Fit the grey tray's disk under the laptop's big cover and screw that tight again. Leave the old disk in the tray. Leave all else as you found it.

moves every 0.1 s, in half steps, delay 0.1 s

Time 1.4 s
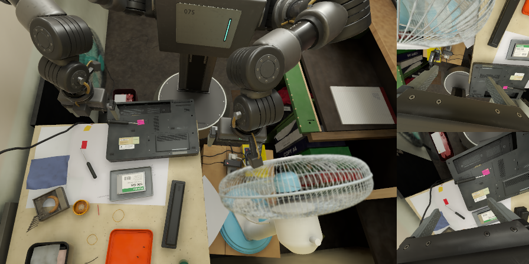C567 R440656328500600500600500496110e402575376 L541640303500600500400500504110e582567353

hold
R500496500 L500496500
R500486500e500486500 L500486500e500486500
R500472500e500472500 L500472500e502472499
R500458500e500458500 L501458502e500458500
R501448502e501454502 L501448502e497452503
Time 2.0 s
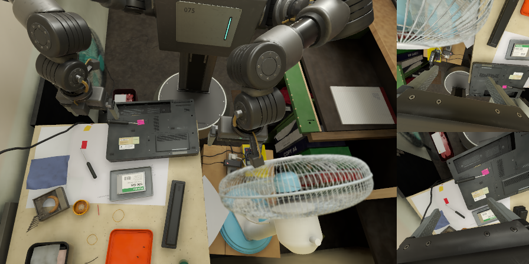C567 R440653328500600500600500496110e402572376 L541637303500600500400500504110e582565353

R501444502e502450504 L500444500e495450504
R500450500e501452502 L500450500e498454501
R500456500e500456500 L500456500e500456500
R502456499e500456500 L502456499e500456500
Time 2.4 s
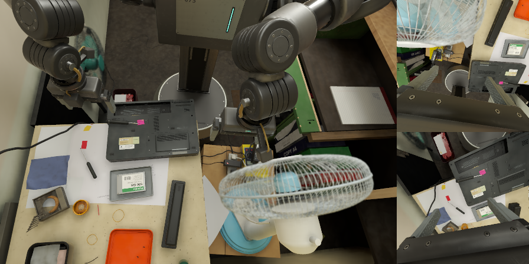C567 R439641328500600500600500496110e402560377 L541626303500600500400500504110e581553353

R502456499e500456500 L502456499e500456500
R500456500e500456500 L501456502e500458500
R501456502e500458500 L501458502e500456500
R501458502e500458500 L500458500e500458500
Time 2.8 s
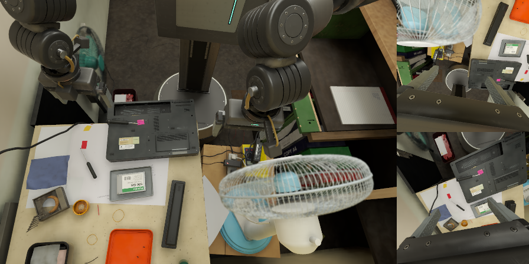C567 R440632328500600500600500496110e402552377 L541617303500600500400500504110e581544353

R500460500e500458500 L500458500e500458500
R500460500e500458500 L500458500e499458498
R500456500e499458498 L500458500e502456499
R500462500e497460497 L500464500e505458496
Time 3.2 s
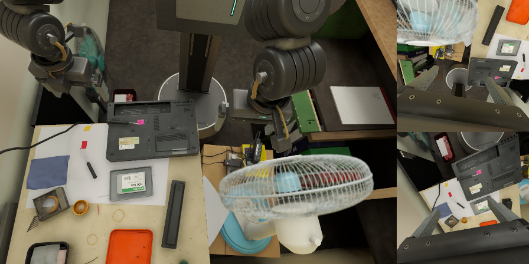C567 R440624328500600500600500496110e402543377 L541608303500600500400500504110e581535353

R500476500e498468496 L500476500e506468495
R500490500 L500488500e503486497
L500498500
hold
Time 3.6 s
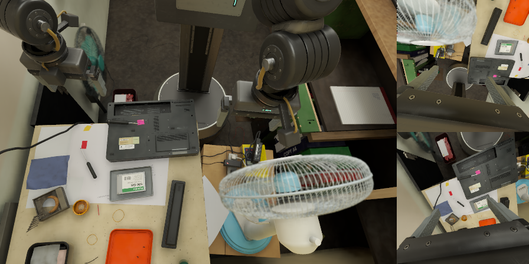C567 R440620328500600500600500496110e402539376 L541604303500600500400500504110e582532352

hold
hold
R538520502500474500482 L502506510499526507494
R577542505500448500464 L501514517499554513488
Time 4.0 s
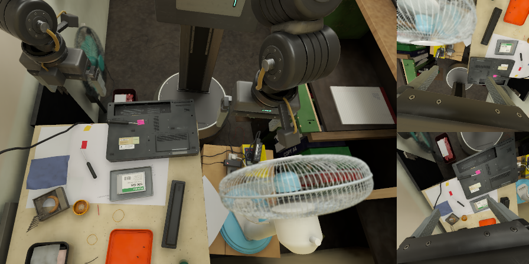C567 R440620328500600500600500497110e403539375 L541604303500600500400500505110e584532352

R599554506500434500500 L504520523497568517500
R600552503500434500460 L505520522495568518486
R596552505500434500468e563508445 L504518523493568519500e567502503
R593552506500434500470e569508445 L500518524493570519494e562502505
